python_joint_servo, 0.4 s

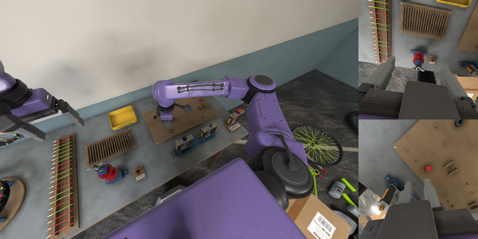R joints 89 47 90 116 -55 -110 40, 435 -138 117, -1 0 -100, 90 -44 -1, 26. L joints 161 35 36 107 -11 -96 69, 443 201 312, 0 0 -100, 0 -100 0, 94. Torso joints 743. Base. Head -27 55. Camera 115 -33 621, 52 -26 -82, -45 -89 0
right.servo_j([1.553, 0.824, 1.575, 2.026, -0.963, -1.914, 0.699])
right.gripper.move(0.026)
left.servo_j([2.807, 0.616, 0.631, 1.868, -0.194, -1.675, 1.200])
left.gripper.move(0.094)
torso.move(0.743)
base.move(0.000, 0.000, 0.000)
head.move(-0.470, 0.954)

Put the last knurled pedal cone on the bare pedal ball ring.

right.servo_j([1.358, 0.556, 1.733, 1.566, -1.110, -1.970, -0.450])
left.servo_j([2.808, 0.616, 0.631, 1.867, -0.191, -1.678, 1.200])
